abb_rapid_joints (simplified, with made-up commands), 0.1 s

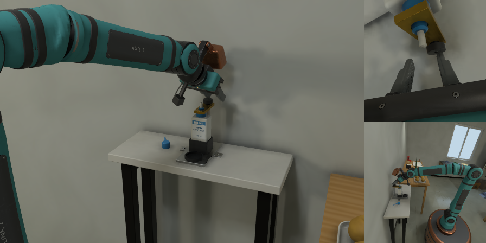R joints 21 -7 113 -1 24 2, 703 -245 167, 72 -28 -64, 37 93 2, 40. Camera -397 -452 506, 90 25 -35, 27 -96 -1
MoveAbsJ [20.8,-6.9,112.5,-0.8,23.9,2.2], v10, fine, tool0;
g_MoveTo 39.7;

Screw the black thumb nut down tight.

MoveAbsJ [21.9,-7.4,113.6,-0.3,24.0,0.5], v80, fine, tool0;
